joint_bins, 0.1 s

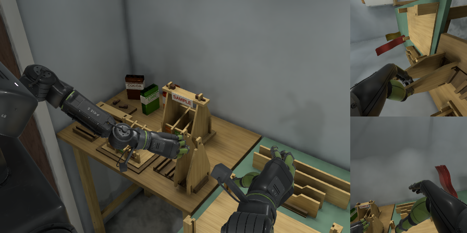R joints 24 58 1 129 -114 53 -117, 475 -209 446, 36 76 -55, 92 -18 35, 96, tips 15 -12 123, 21 106 124, 4 106 125, -13 107 122, -28 104 102. L joints 83 51 -118 104 -23 -29 43, 583 192 165, 84 22 -50, -25 97 -1, 3, tips 15 -38 125, 25 -55 126, 6 -56 125, -9 -40 62, -21 -40 55. Torso joints 470. Base. Camera 5 -589 1027, 47 65 -60, 79 -61 -4

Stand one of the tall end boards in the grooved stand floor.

128 128 128 128 128 128 128 255 128 128 128 128 128 128 128 128 128 128 128 128 128 128 128 133 129 126 131 134 128 125 0 128 128 128 128 128 128 128 128 128 128 128 126 128 128 128 128 128 128 128
